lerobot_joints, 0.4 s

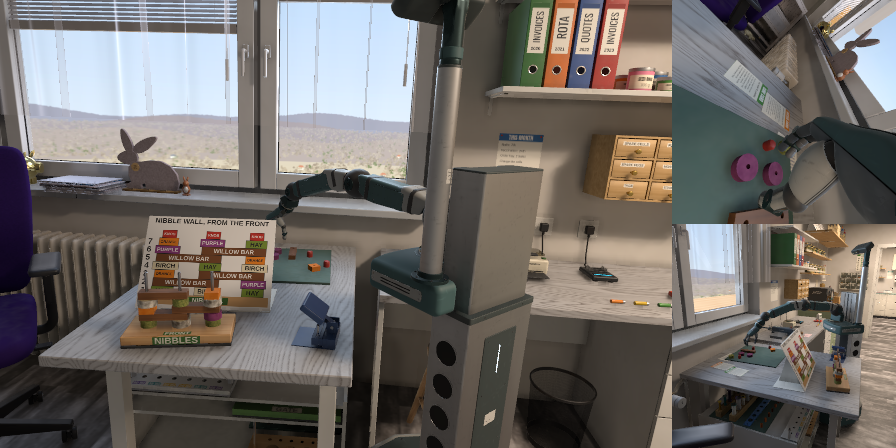R joints -6 75 34 33 -21, 858 92 867, 9 -21 -97, 92 39 0, 60, tips 15 9 124, 24 84 125, 6 85 125. Torso joints 613. Base. Camera -703 925 1341, 79 -57 -23, -58 -81 4
{"j1.pos": -6.4, "j2.pos": 74.7, "j3.pos": 33.7, "j4.pos": 32.6, "j5.pos": -21.0, "grip.pos": 63, "thumb_x.pos": 15.2, "thumb_y.pos": 8.9, "thumb_z.pos": 124.2, "index_x.pos": 23.8, "index_y.pos": 84.0, "index_z.pos": 125.2, "middle_x.pos": 6.2, "middle_y.pos": 84.6, "middle_z.pos": 125.3, "t1.pos": 612.7, "forward.pos": 0.0, "left.pos": 0.0, "turn_left.pos": 0.0}

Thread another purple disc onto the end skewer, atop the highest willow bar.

{"j1.pos": -7.5, "j2.pos": 77.0, "j3.pos": 35.3, "j4.pos": 24.9, "j5.pos": -34.8, "grip.pos": 63, "thumb_x.pos": 15.2, "thumb_y.pos": 9.0, "thumb_z.pos": 124.3, "index_x.pos": 23.7, "index_y.pos": 83.8, "index_z.pos": 125.0, "middle_x.pos": 6.1, "middle_y.pos": 85.4, "middle_z.pos": 125.3, "t1.pos": 612.7, "forward.pos": 0.0, "left.pos": 0.0, "turn_left.pos": 0.0}
